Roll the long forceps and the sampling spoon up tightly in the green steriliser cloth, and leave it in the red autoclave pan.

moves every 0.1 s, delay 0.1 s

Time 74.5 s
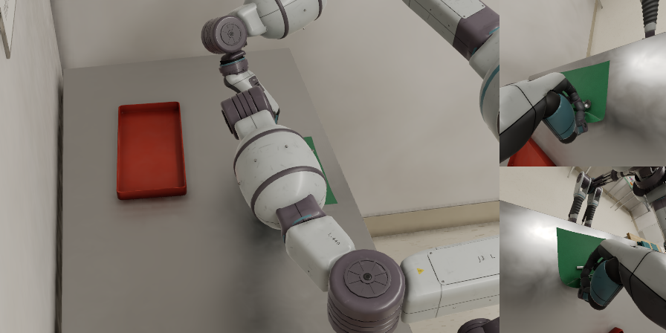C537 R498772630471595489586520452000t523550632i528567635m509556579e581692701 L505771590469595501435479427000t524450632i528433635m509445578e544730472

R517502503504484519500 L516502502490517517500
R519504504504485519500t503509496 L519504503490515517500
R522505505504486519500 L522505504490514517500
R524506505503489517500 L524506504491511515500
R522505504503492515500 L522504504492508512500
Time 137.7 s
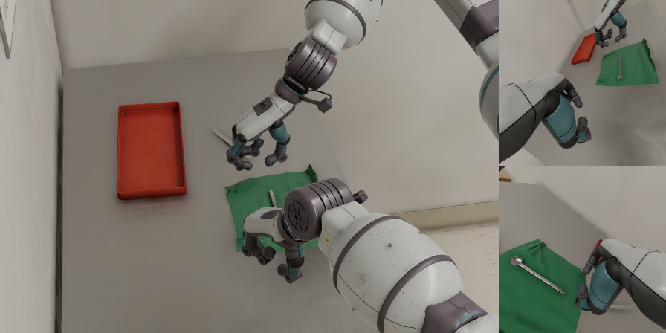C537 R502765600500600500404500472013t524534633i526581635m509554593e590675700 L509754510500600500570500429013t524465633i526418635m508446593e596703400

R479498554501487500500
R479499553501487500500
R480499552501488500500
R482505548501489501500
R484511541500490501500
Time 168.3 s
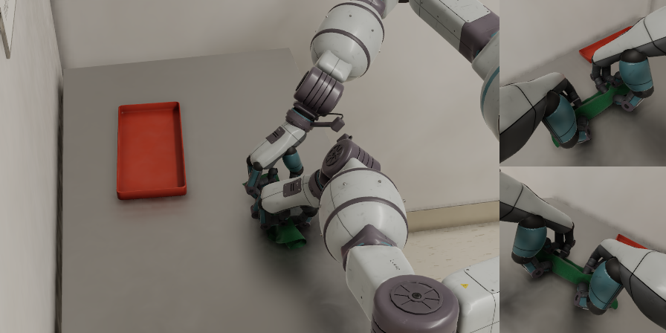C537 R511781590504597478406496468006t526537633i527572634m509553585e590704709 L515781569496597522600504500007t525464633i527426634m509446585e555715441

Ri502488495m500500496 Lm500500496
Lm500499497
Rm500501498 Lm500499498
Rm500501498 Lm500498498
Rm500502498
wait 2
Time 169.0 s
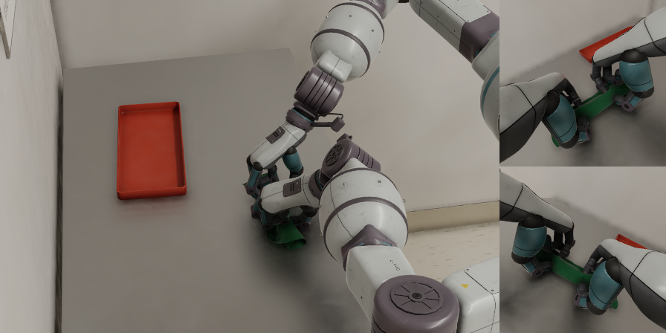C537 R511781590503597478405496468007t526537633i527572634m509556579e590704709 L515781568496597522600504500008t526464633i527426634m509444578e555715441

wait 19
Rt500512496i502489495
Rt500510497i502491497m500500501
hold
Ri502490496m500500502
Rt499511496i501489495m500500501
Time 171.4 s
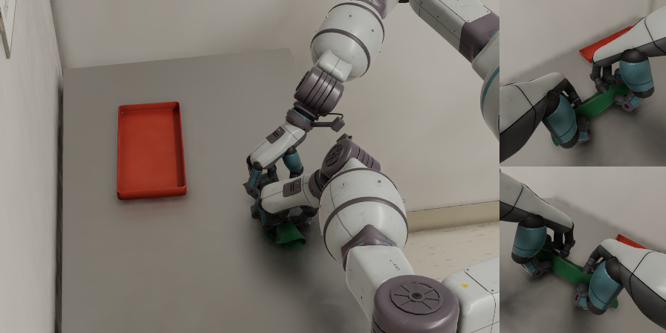C537 R511781590503597478405496468007t526537633i527573635m509556580e590704709 L515781568497597522600503500008t526464633i527426634m509444578e555715441

Rt499512496
Ri502488495
Rm500500499
Rt500513495
R499504500 L499504501
R499502500m500500499 L499502501
R499501500t500512496 L499500501
R499499500t499510497i501491497m500500501 L499499500
R499498500t499507498i501494498m500500502 L500498500t500487495
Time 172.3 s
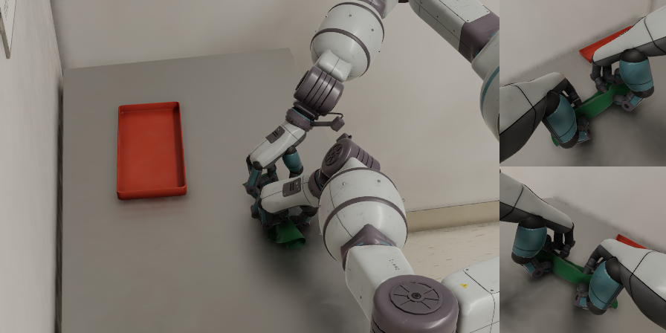C537 R511781590504597478405496468007t526537633i527572635m509556579e590704709 L515781569497597522600503500008t525464633i527427634m509444578e555714441

R499498500t499505498i501496499m500499504 L500497500i502512496
R499498500m500499505 L499497500t500488495i502509498
R500497500m500499505 L499497500t499491496i501507499m500501502
R500497500 L500497500t499493497i500504499m500501503
Rt499506497i500496499m500500502 Lt499494497i500503499m500501505
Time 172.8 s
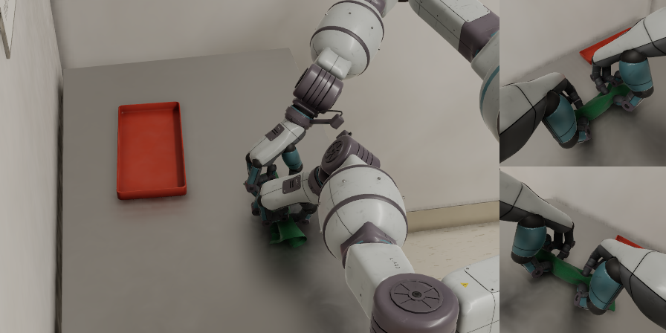C537 R511780590504597478405496468006t525536634i528571635m509554585e590704709 L515779569497597522600503500007t525464634i528430634m509444579e556713441

R500499500 Li501504499m500501505
Rm500500501 Lm500501505
Rt500507497
Rt500508497i501495498 Lm500500502
R500499500i501494498m500500499 Lt500494498
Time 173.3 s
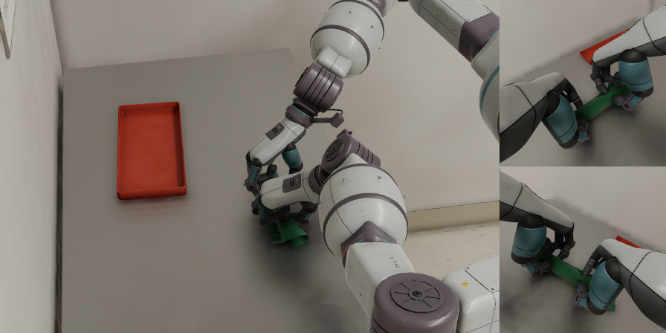C537 R511779590504597478406496467006t525536634i527571635m509554587e591703709 L515778569497597522600504500006t525464634i527429635m509446586e556713441

Rt500509497 L500499500
R500498500t500509496i501493497m500500498 L500498500m500500501
R500498500t500507497i501496499m500500499 L500498500
R500498500i501495499m500500501 L500498500
R500498500i501496499 L500498500
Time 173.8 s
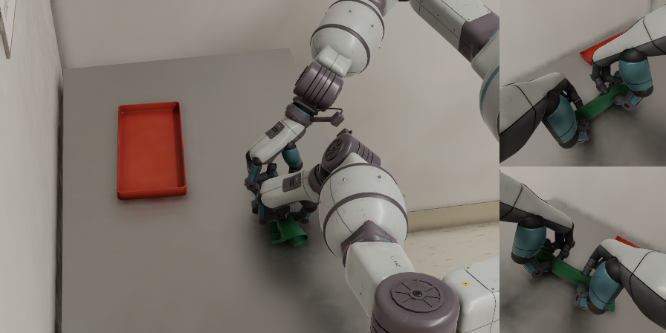C537 R511778590504597478406496468006t525536635i527570635m509554585e591703709 L515778569497597522600504500006t525464634i527429635m509446587e556713441

Ri501495498 L500498500
Rt500508497i501494498
Rt500509496i501494497
Ri501493497m500500499
Rt500510496
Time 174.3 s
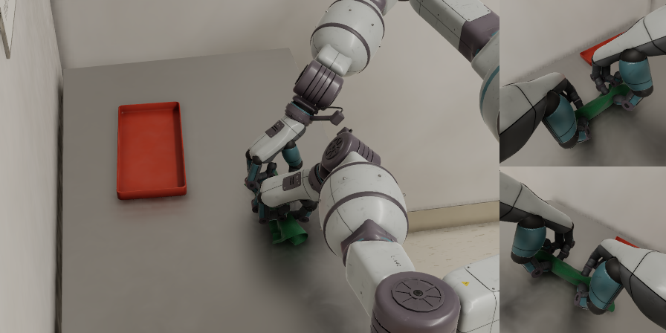C537 R511778590504597478405496468006t525536635i527570636m509554586e591703709 L515777569497597522600504500006t525464634i527429636m509446588e556713441

Rt500511495i501492496m500500498
R500497500 L499497500
R499493500t500512494m500500498 L498493500
R498489500i501491496 L498489500e501490500
R498489499t501513494i502491496m500501498 L498489500t500493497m500500499
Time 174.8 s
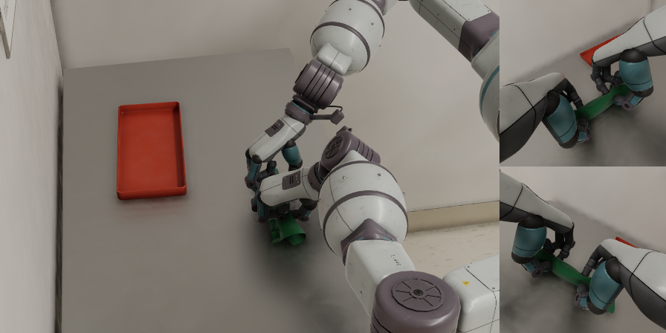C537 R511776590504597478405496468005t525536635i527570635m509554584e591703709 L515776569497597522600504500006t525464635i527429636m509446588e556712441

R497489499i502490496 L497489499m500500498
R498490499t501514493m500501498 L497490499
R498493499t501515493i502489495 L498493500m500500498
L499497500
R500499500t501516492i502488494m500500499
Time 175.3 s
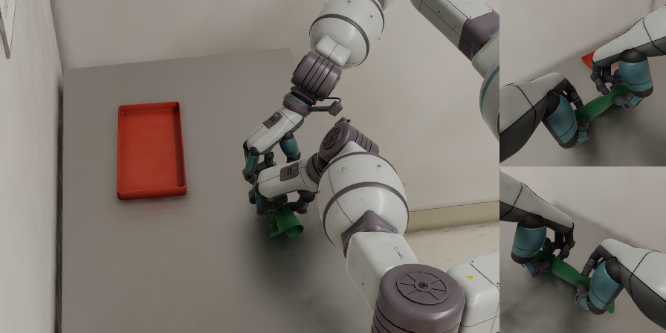C537 R510771590504597478405496468006t525536635i528569635m509556582e591700709 L514771568497597522600504500006t525464635i528429635m509446585e556708441

Rt501517492m500500498
Ri502487494
R498500504t501518491 L498500503
R492500515500500499500m500500499 L491499514500500499500
R485500526500500497500 L484499526500500497500e487498526
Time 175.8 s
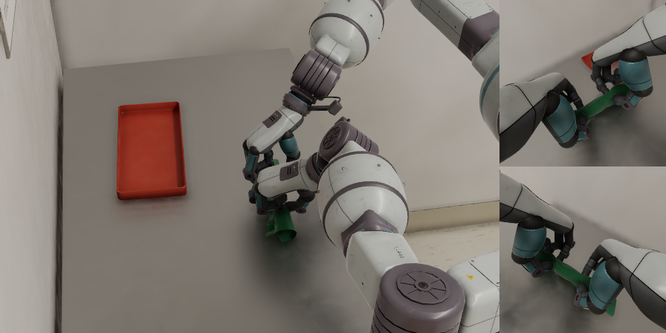C537 R509771590504597478405496468005t525536636i528567634m509556580e591701709 L513771569497597522600504500005t525462634i527429636m509446585e556709441

R479499535500500496500 L479499536500501496500e484497534
R477499539501500496500 L477498539501501496500e484500537
R477499539501500496500 L476498539501501497500e485501537
R478498538501501496500 L477498537501501497500m500500501e486503539
R478498538501501497500 L476497537501501497500e488501537
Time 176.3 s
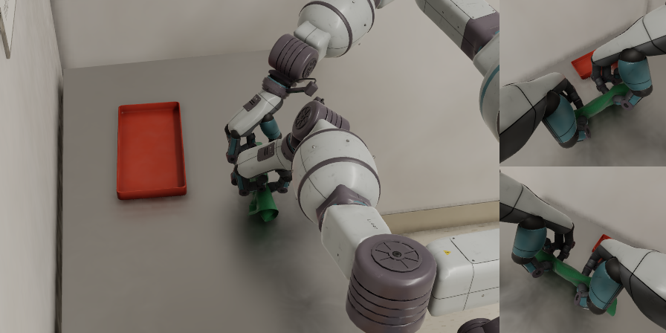C537 R500771606510597478405502468005t525536636i528567634m509556579e596704712 L504770585503597523600497499005t525462634i527429636m509446585e549708458

R477498538501500497500 L477498538501501496500m500500502e489503538
R477499539501500496500 L476498538501501497500e490503540
R477499539501500496500 L476498538501500497500e491505541
R478499538501500497500 L476498537501500497500e493503540
R478499538501500497500 L477498537501501497500e494504542
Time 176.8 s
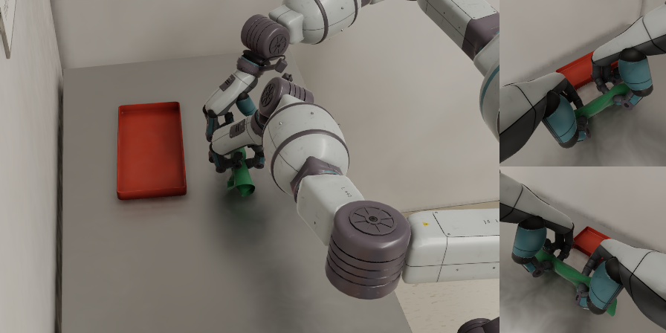C537 R487770627516596479405510470005t525536636i528567634m509556579e597705712 L491769606511597523599490497005t525462634i527429636m509446587e542710482

R477498538501501496500 L476497538501501497500m500500501e496505542
R478499537501501496500 L477498537501501497500e497505544
R480499534501500497500 L479499534501500497500i501506497
R484499528501500498500 L483499527501500498500t500494498m500500499
R491499515 L491499515t500493498i501507497
